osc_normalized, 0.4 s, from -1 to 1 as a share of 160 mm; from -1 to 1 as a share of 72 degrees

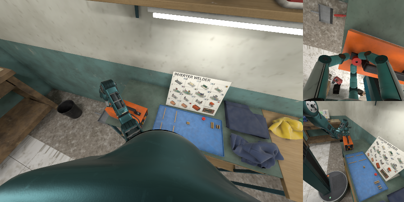R 439 381 150, 0 0 -100, -39 -92 0, 27, tips 0 -20 150, 20 11 151, -20 11 151. Base. Camera 97 13 804, 53 10 -84, 19 -98 0

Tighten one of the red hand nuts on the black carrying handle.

[-0.050, -0.003, -0.005, 0.002, -0.002, 0.535, 0.57, 0.000, 0.016, 0.005, -0.002, -0.002, 0.007, 0.001, -0.003, 0.007, 0.000, 0.000, 0.000]
